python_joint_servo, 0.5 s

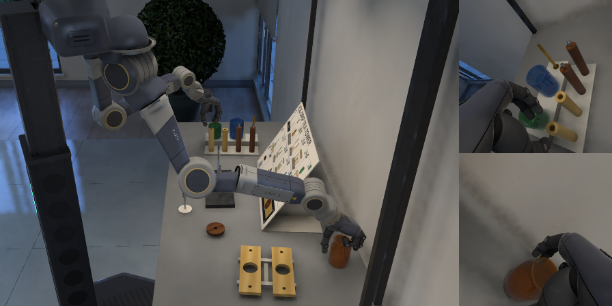R joints 50 38 -36 42 32 -39 -18, 565 -488 59, -1 -1 -100, 97 -25 0, 76, tips 15 2 124, 24 92 125, 6 92 125, -10 40 66, -21 39 60. L joints -9 10 17 90 -8 -63 8, 516 257 138, 0 0 -100, -96 -26 0, 34, tips 15 -22 124, 24 -71 125, 6 -71 125, -10 -40 66, -21 -39 60. Torso joints 672. Base. Camera -195 -1211 939, 41 76 -50, 88 -47 2
right.servo_j([0.869, 0.664, -0.622, 0.727, 0.565, -0.685, -0.312])
right.gripper.move(0.076)
right.move_thumb(0.015, 0.002, 0.124)
right.move_index(0.024, 0.092, 0.125)
right.move_middle(0.006, 0.092, 0.125)
right.move_ring(-0.010, 0.040, 0.066)
right.move_little(-0.021, 0.039, 0.060)
left.servo_j([-0.157, 0.173, 0.297, 1.579, -0.132, -1.101, 0.134])
left.gripper.move(0.034)
left.move_thumb(0.015, -0.022, 0.124)
left.move_index(0.024, -0.071, 0.125)
left.move_middle(0.006, -0.071, 0.125)
left.move_ring(-0.010, -0.040, 0.066)
left.move_little(-0.021, -0.039, 0.060)
torso.move(0.672)
base.move(0.000, 0.000, 0.000)

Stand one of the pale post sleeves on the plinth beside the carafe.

right.servo_j([0.869, 0.663, -0.622, 0.729, 0.565, -0.686, -0.311])
right.gripper.move(0.038)
right.move_thumb(0.015, 0.018, 0.124)
right.move_index(0.024, 0.076, 0.125)
right.move_middle(0.006, 0.077, 0.125)
left.gripper.move(0.035)
left.move_middle(0.006, -0.072, 0.125)
left.move_ring(-0.010, -0.040, 0.067)
